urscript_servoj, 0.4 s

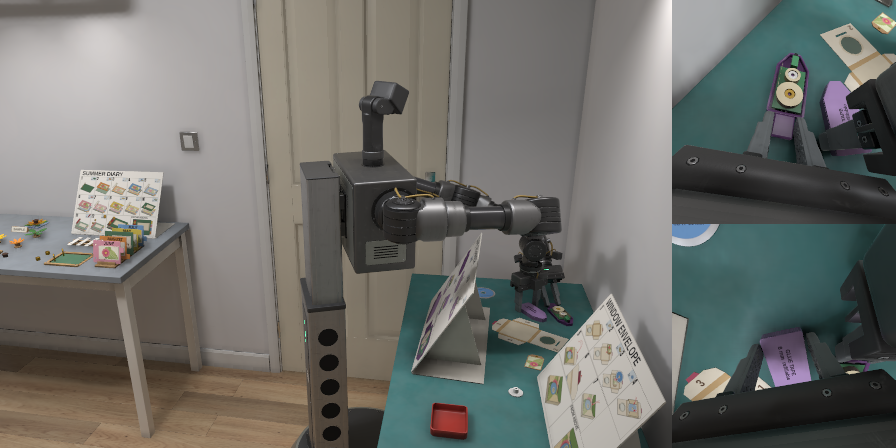R joints 89 6 -116 81 -64 3 63, 540 -79 15, 0 0 -100, 97 23 0, 57. L joints 70 -2 -82 35 -54 21 32, 628 -80 18, -3 -71 -70, -100 4 0, 27. Torso joints 732. Base. Camera -317 -1623 942, 14 93 -35, 99 -16 -3
servoj([1.5618, 0.1048, -2.0236, 1.4151, -1.1186, 0.0593, 1.0923]) # right
rq_move(122) # right
servoj([1.2133, -0.0298, -1.4360, 0.6192, -0.9437, 0.3641, 0.5564]) # left
rq_move(193) # left
set_torso([0.732])
set_base([0.000, 0.000, 0.0000])

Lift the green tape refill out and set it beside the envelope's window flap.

servoj([1.5869, 0.1120, -2.0080, 1.4376, -1.1390, 0.0730, 1.1043]) # right
rq_move(115) # right
servoj([1.2143, -0.0309, -1.4372, 0.6196, -0.9452, 0.3604, 0.5580]) # left
rq_move(255) # left
